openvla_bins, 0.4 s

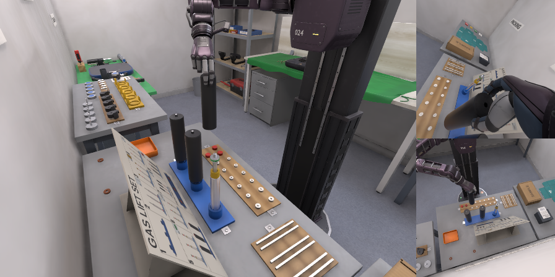R 0 -185 650, 3 84 55, 2 54 -84, 43, tips 13 10 105, 21 65 105, 5 65 106, -9 35 47, -18 35 42. Base. Camera 561, -2 -84 -54

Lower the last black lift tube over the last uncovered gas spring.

138 140 55 127 126 126 89 129 128 128 128 128 128 128 128 128 128 128 128 128 128 128 128 128 128
